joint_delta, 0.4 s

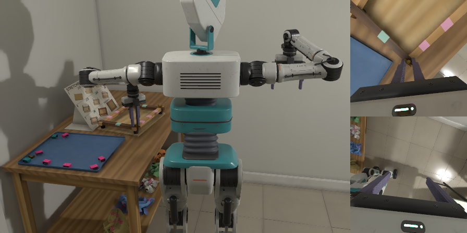R joints 51 93 -28 119 -76 109 -151, 310 -429 1077, 0 0 -100, 0 -100 0, 128. L joints 54 80 -74 115 76 -75 72, 360 389 837, 1 0 -100, 59 -81 0, 22. Torso joints 391. Base. Camera -1459 -46 1623, 92 10 -38, 10 -99 -3

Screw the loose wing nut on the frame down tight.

R499501499500500498500500 L524499473500498502039494
